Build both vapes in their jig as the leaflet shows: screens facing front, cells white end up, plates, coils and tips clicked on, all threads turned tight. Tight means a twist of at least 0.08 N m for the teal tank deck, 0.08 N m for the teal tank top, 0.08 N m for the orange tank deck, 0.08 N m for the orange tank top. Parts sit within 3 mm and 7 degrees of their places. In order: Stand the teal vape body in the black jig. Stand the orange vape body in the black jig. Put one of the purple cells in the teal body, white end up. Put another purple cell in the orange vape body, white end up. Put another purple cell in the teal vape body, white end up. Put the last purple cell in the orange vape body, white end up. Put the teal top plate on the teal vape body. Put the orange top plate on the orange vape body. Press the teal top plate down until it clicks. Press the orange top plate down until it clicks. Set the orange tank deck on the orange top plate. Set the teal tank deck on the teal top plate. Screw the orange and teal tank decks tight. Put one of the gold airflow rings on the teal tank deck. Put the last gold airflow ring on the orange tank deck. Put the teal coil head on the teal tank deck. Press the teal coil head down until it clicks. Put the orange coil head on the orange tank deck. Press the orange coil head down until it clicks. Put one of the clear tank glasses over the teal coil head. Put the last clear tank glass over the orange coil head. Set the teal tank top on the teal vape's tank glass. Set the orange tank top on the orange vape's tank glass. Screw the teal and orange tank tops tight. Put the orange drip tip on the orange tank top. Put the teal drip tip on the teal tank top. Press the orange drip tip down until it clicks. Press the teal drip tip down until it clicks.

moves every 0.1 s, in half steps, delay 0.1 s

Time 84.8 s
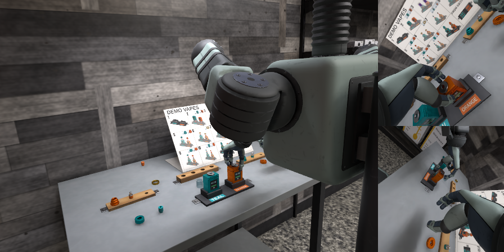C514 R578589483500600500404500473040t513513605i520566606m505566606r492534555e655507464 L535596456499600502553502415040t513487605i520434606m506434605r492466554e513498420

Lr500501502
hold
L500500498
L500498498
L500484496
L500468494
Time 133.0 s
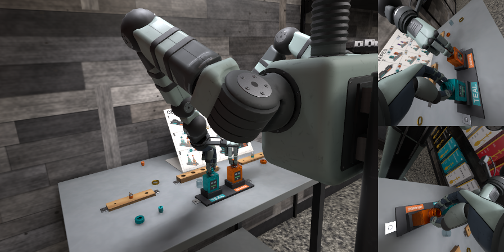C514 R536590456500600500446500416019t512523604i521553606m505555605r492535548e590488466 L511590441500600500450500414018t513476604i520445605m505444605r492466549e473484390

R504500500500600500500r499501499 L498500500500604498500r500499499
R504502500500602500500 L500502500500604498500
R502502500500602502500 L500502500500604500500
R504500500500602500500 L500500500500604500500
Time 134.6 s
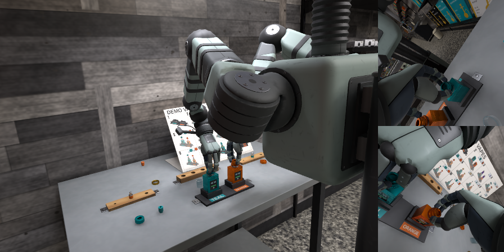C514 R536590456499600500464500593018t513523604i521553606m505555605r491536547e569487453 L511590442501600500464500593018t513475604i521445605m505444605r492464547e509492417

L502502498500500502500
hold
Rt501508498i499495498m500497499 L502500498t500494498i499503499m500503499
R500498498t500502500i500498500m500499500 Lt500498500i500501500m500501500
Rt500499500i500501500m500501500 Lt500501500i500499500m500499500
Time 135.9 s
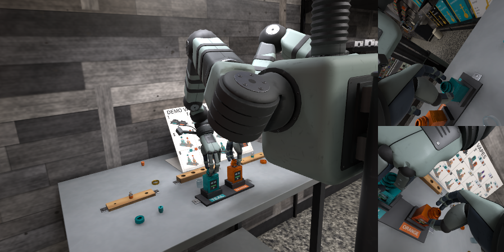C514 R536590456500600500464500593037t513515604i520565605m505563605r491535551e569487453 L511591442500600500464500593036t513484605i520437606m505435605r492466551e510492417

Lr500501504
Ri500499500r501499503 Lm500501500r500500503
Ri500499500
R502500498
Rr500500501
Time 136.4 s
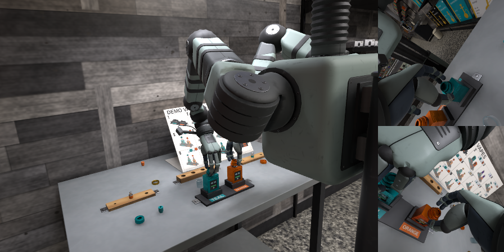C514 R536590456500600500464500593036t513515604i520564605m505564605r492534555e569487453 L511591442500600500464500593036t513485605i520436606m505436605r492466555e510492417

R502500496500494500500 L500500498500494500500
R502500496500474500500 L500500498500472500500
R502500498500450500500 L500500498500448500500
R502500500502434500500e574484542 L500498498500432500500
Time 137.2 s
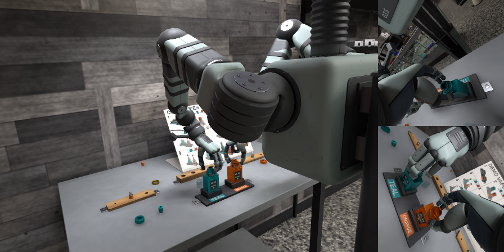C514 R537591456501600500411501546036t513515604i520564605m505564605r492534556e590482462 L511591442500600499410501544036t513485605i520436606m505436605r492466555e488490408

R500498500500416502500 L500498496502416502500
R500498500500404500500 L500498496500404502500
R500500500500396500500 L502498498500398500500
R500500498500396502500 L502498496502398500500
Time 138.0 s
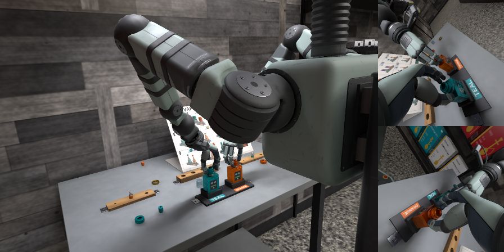C514 R536591456499600500448500414036t513515604i520564605m505564605r492534556e591488466 L511591441500600499452500412036t513485605i520436606m505436605r492466555e472485390

R502498498500406500500 L504498498502404502500e538484530
R502498498500418500500 L504498500502416502500e538496538
R502498496500426500500 L502500500500424502500e542508546
R500498498502428500500 L502498500500426500500e555512557
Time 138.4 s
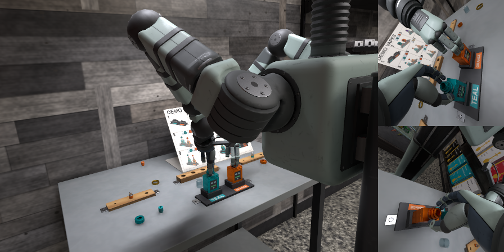C514 R536590456499600499499499400036t513515604i520564605m505564605r492534556e577491461 L512591441500600500504500400036t513485605i520436606m505436605r492466555e480483397

R500500498502428500500 L502498500500426502500e573516566
R502498496500428500500 L502498502502426502500e577522564
R502498498500426498500 L502498502502422502500
R502498498502428500500 L502498500500422502500e584516547
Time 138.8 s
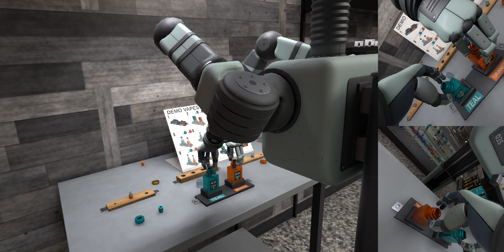C514 R536590456500600499550499414036t513515604i520564605m505564605r492534556e564493451 L512590441501600500554500416036t513485605i520436606m505436605r492466555e496486409

R502500496502452500500 L502498500500448502500
hold
R500498500
R500498500
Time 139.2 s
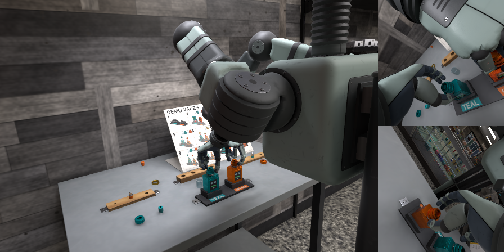C514 R536590456500600500568500426036t513515604i520564605m505564605r492534556e559493445 L512590442500600500572500431036t513485605i520436606m505436605r492466555e502487413

R502500498500500500500
R502500498
hold
L504500496
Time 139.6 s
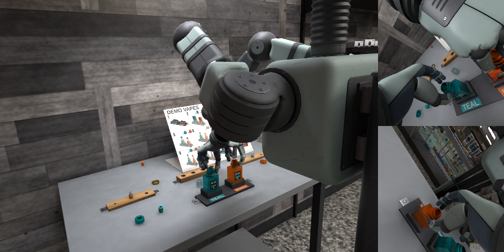C514 R536590456500600500568500426036t513515604i520564605m505564605r492534556e559493445 L512590442500600500572500430036t513485605i520436606m505436605r492466555e502487413

hold
L502500498
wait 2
Rt500504500i500496500m500497500 L500500498t500496500i500505500m500503500
R502500498t500505500i500495500m500495500 L498500498t500495500i500506500m500505500
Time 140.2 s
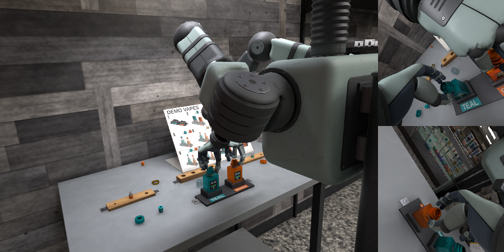C514 R536590456500600500568500426036t513515604i520564605m505563605r492534556e559493445 L512591442500600500572500430036t513485605i520437606m505437605r492466555e502487413

Ri500495500m500495500 Lt500495500i500506500
Rt500504500i500495500m500495500 L500500498t500495500i500506500m500504501
Rt500504500i500495500m500495500 Lt500496500i500506500m500504501
Rt500504500i500495500m500495500 Lt500495500i500507500m500505500
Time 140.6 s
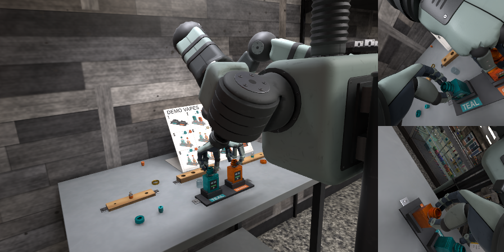C514 R536590456500600500568500426025t513520604i520557605m505557605r492534556e559493445 L512591442500600500572500430023t513479605i520444606m505442606r492466555e502488413

Rt500504500i500495500m500495500 Lt499500500i500501500m500506500
Rt500501500i500499500m500499500 Li500501499m500506499
Rt500505499i499498499m500498499r500500499 Lt500494499i499505499m500502499
R500500498500504500500t500510497i499496498m500496497r500500497 L502500498500504500500t501489497i499507498m500503498r500500498
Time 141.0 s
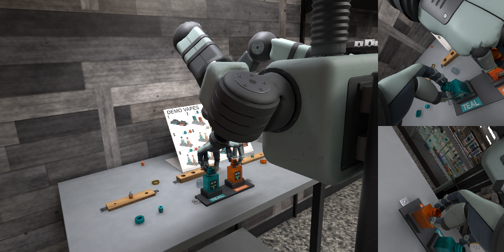C514 R536590456500600500568500426021t513522605i520555606m505555606r492534555e559493445 L512591442500600500572500430021t513480605i520446606m505446606r492466555e502488413

R502500498500526500500t500512496i499495498m500494497 L502500498500524500500t501488497
R502500498500548500500t501511497 L502500496500548500500m500504498r500500497
R502498498500564500500t501507498i499496499m499495499r500500498 L502500496500566500500t501491498e428488462
R502498498500570500500t502507499r500500498 L502500496498572498500t501491498i499507498m500505498r500500498e427478448
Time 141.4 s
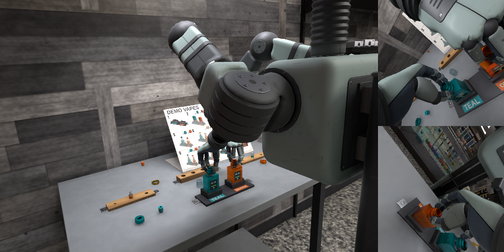C514 R536590456500600500549500413019t512523604i520554605m506555605r492534553e565492452 L512591442500600500554500416019t513478605i520446606m505445606r492466553e494486409

R502498498500574500500i499495499r500500498 L502500494498574498500t501489497i499508498m500506498r500500498e427474438
R502500498500574500500t501508498r500500498 L502500494500574498500t501488497r500500498e433482440
R502500500500572500500t501509498r500500498 L502500496500574498500r500500498e445490449
R502500500500574500500r500500498 L500500498500578498500r500500498e452500457
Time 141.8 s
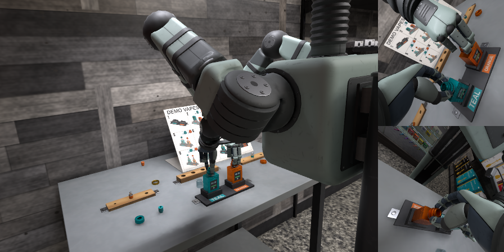C514 R536590456500600500498500400019t513523604i520554605m505554605r492534550e578490461 L512591441500600500504500400019t513478605i521447606m505445605r492466550e481481397

R502500500500584500500t501510498r500501498 L500500498500588498500r500500498
R504502500500594500500t501511497i499494498m500495498 L500500498500598498500r500499498
R504502498500600500500 L500500500500604498500
R504502498500600500500m500494498r500501499 L498500500500604500500
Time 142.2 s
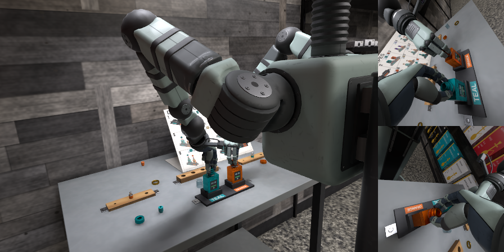C514 R536591456500600500439500421019t512523604i520554605m505555605r492535548e593487466 L511591441500600500443500418019t513478605i521447606m505445606r492465548e473485391

R504500500500602500500 L498498500500604500500
R504500500500602500500 L500498500500606500500r499499499
R504500500500604500500 L500500500500606500500
R504500498500600500500 L500500500500602500500
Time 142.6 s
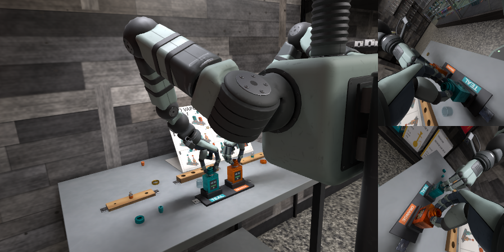C514 R536591456500600499400500492018t512523604i520554605m505555605r492535547e599484466 L511591442500600501401500490019t513478605i521447606m506445606r491464547e478488399

R502500498500592500500e459490482 L500498498498594500500
R502502498500584500500e455502488 L500498498498586500500
R502502496500580498500e441512487 L500500498500582500500t501490498i499507498
R502500496500578498500e425520480 L502500498500578500500t501491498i499506498m500505498
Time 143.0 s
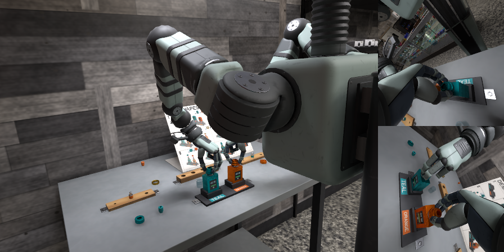C514 R536591456500600499415500553018t513523604i520554605m505554605r492535547e589483463 L511591442501600500415500552019t513478605i521447606m506445606r491464547e491491410

R500500496500576500500e413526471 L502500498500578500500
R498500496500578500500e404520453 L502500498500580500500
R498500496500576498500 L502498498500576500500
R500498496500552498500 L502498498500548500500
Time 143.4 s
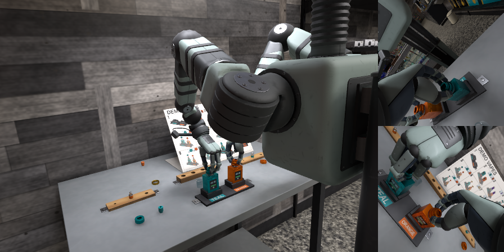C514 R536591456499600500449500586018t512523604i520554605m505554605r492535547e571487454 L511591442501600500451501587019t513478605i521447606m506445606r491464547e507493417

hold
hold
hold
hold
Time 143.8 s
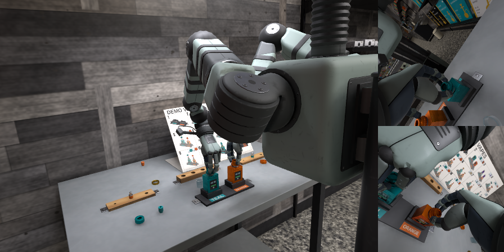C514 R536590456500600500464500593018t512523604i520554605m505554605r492535547e569487452 L511591442501600499464501593019t513478605i521447606m506445605r491464547e510493417

hold
R500498498
hold
hold
hold
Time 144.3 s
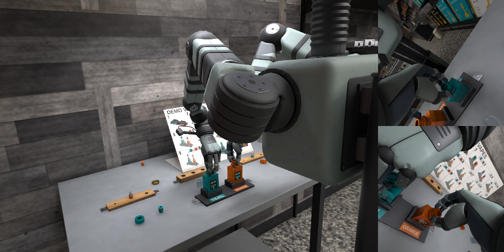C514 R536590456500600500464500593020t513522604i520554605m505555605r492535547e569487452 L512591442501600499463501593020t513478605i521446606m506445606r491464547e510493417

Rt501506499i500497499m500497499 Lt500495499i499503499m500502499
Rt500499500i500499500m500499500 Lt500499500i500501500m500501500
Ri500501500m500501500 Lt500501500i500499500m500499500
Lt500501500
Rt500500499i500501500m500501500 L500498498t500501500i500499500m500498500
Rt500499500i500501500m500502500 Lt500501500i500499500m500498500
R502498498t500495500i500505500m500505500 Lt500505500i500495500m500495500
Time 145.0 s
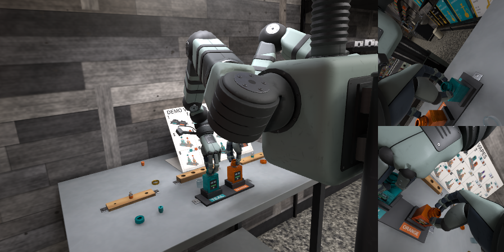C514 R536590456500600500464500593023t512521604i520556605m505556605r492535547e569487452 L511591442500600499463501593023t513480605i521444606m506443606r491464547e510493417

Rt500494500i499509500m500507500r500499504 L502498498t500507500i500489499m500493500r500501504
Rt500495500i500507500r500498505 Lt500505500i499492499r501502505
Ri500503500r500498505 Li499496500r501502506
Rr500500505 Lt499500500i499500500r500501505
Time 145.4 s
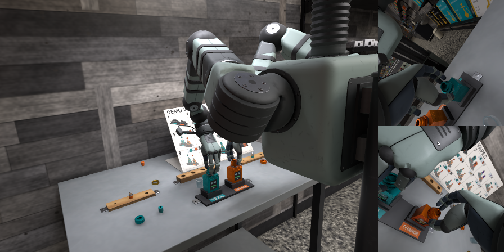C514 R536590456500600500464500593035t512516604i520564605m505563605r492534551e569486452 L512591442500600499463501593037t513485605i520435605m506437606r491466551e510493417

hold
Lr500500502
Rr500500501 L500500498
Lr500500501
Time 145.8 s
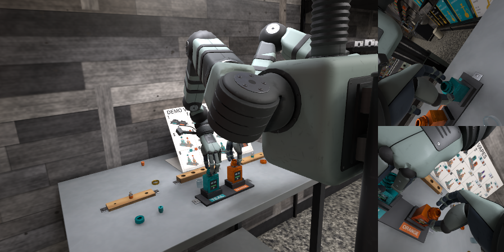C514 R536590456500600500464500593036t512515604i520564605m505563605r492534555e569486452 L511591442500600499463501593036t512485605i520436605m506436606r491466555e510493417

hold
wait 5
R500500496500476500500 L498498498500476500500
R500502496502450500500 L498496498500450502500
R502502498502434502500e568490544 L498498498500432502500
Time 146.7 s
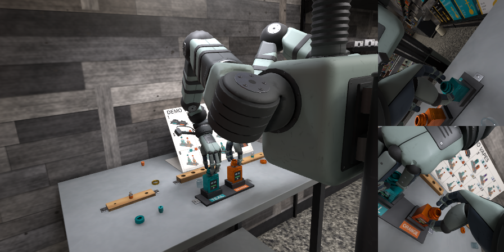C514 R536591456500600500448500586036t512515604i520564605m505563605r492534555e573486455 L511591442500600499448501585036t512485605i520436605m506436606r491466555e504492416

R504502500500428500500e578478538 L500498498500426500500
R504498500500426500500e580476530 L500498496502424500500
R500496498500424502500e577486528 L500498496502424500500
R500496498500424502500 L502498496500424500500
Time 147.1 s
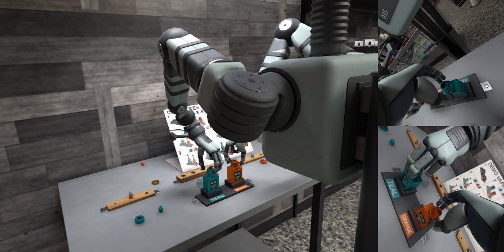C514 R537591456501600500412501548036t512515604i520564605m505563605r492534555e588482461 L511591442500600500411500546036t512485605i520436605m506436606r491466555e489490409

R500498500500416502500 L502498496500416500500
R500500500500406500500 L502500498500406500500
R500500500500400500500 L500500498500400500500
R500498498500398502500 L500498496500398502500e451488443
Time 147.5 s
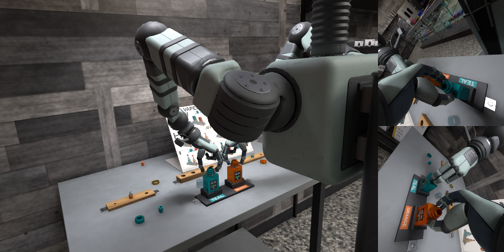C514 R536591456500600500403500475036t512515604i520564605m505563605r492534555e600486468 L511591442500600499404500472036t512485605i520436605m506436606r491466555e477487398

R500498496500396502500 L500498494502396502500
R500498498500396500500 L502500496502396502500
R500498498500396500500 L502500498502396500500
R500500498500398500500 L502498498500396500500
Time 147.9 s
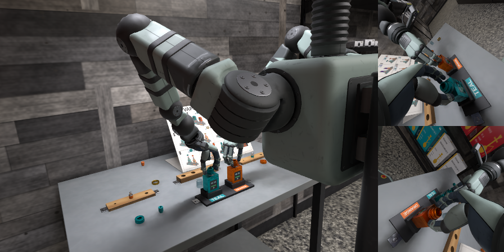C514 R536591456499600500446500416036t512515604i520564605m505563605r492534555e593489467 L511591441500600500450500414036t512485605i520436605m506436606r491466555e472485390

R500498498500404500500 L502498498500402502500e542482530
R502498498500416498500 L504500500500414502500e544492538
R502498498500426500500 L504500500502422502500e542506544
R502498496500428500500 L502500498502424502500e551514555
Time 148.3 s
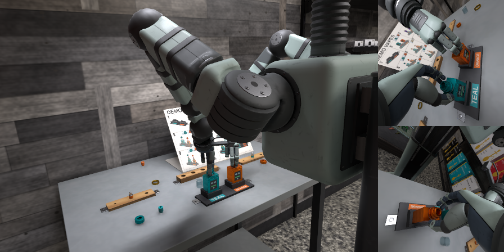C514 R536591456500600500497500400036t512515604i520564605m505563605r492534555e578491462 L511591441500600499503499400036t512485605i520436605m506436606r491466555e480483397

R502498498502428500500 L502498500500426502500e561522561
R500498498502426500500 L502498502500424502500e575522564
R500498498500424500500 L502498502502420502500
R502498496500426500500 L502498500502422502500
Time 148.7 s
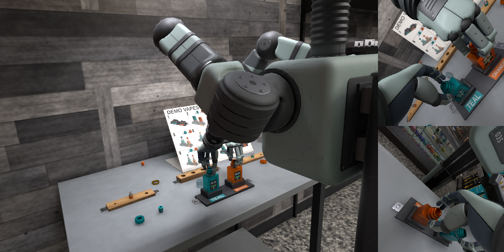C514 R536590456500600499555499416036t512515604i520564605m505563605r492534555e565493452 L512591441500600500560500420036t512485605i520436605m506436606r491466555e496486409

R502500496500452500500 L502498500500448502500
L500500498500478502500
hold
hold
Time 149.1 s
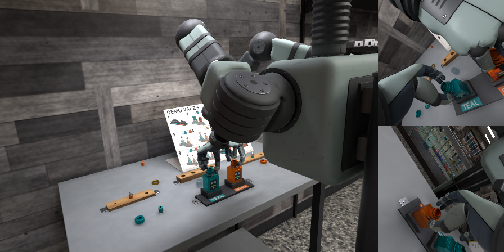C514 R536590456500600499566499425036t512515604i520564605m505563605r492534555e560493446 L511591441500600500572501430036t512485605i520436605m506436606r491466555e504487413

R502498500
hold
hold
R504498498
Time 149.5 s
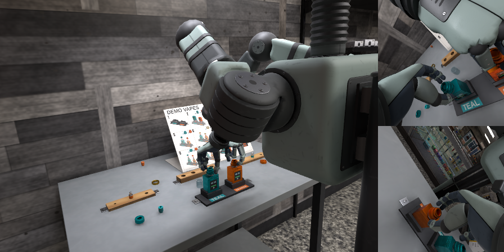C514 R536590456500600499566499425036t512515604i520564605m505563605r492534555e560493446 L511591441499600500572501430036t512485605i520436605m506436606r491466555e504487413

L502498498
hold
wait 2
Rt500503500i500497500m500496500 L502498498t500495500i500504500m500504500
R500500496t500505500i500495500m500495500 L504498498t500494500i500505500m500506500
